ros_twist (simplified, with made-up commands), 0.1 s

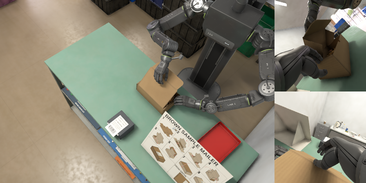R 558 -102 998, 19 40 -89, 98 -9 17, 22, tips 14 24 104, 18 58 105, 3 58 105, -10 58 102, -23 60 92. L 550 23 876, 20 -55 -81, -27 76 -59, 28, tips 13 -20 104, 18 -61 106, 3 -59 105, -11 -59 102, -23 -61 92. Base. Camera 1203 162 2084, -40 -27 -88, -63 78 4

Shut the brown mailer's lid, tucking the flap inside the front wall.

right_twist: {linear: {x: -0.042, y: 0.003, z: -0.046}, angular: {x: -0.28, y: -0.31, z: -0.05}}
right_gripper: {position: 0.029}
right_thumb: {thumb_x: 0.000, thumb_y: 0.000, thumb_z: 0.000}
right_index: {index_x: 0.000, index_y: 0.000, index_z: 0.000}
right_middle: {middle_x: 0.000, middle_y: 0.000, middle_z: 0.000}
right_ring: {ring_x: 0.000, ring_y: 0.000, ring_z: 0.000}
right_little: {little_x: 0.000, little_y: 0.000, little_z: 0.000}
left_twist: {linear: {x: 0.000, y: 0.000, z: 0.000}, angular: {x: 0.00, y: 0.00, z: 0.00}}
left_gripper: {position: 0.013}
left_thumb: {thumb_x: 0.000, thumb_y: 0.000, thumb_z: 0.000}
left_index: {index_x: 0.000, index_y: 0.000, index_z: 0.000}
left_middle: {middle_x: 0.000, middle_y: 0.000, middle_z: 0.000}
left_ring: {ring_x: 0.000, ring_y: 0.000, ring_z: 0.000}
left_little: {little_x: 0.000, little_y: 0.000, little_z: 0.000}
cmd_vel: {linear: {x: 0.000, y: 0.000}, angular: {z: 0.00}}
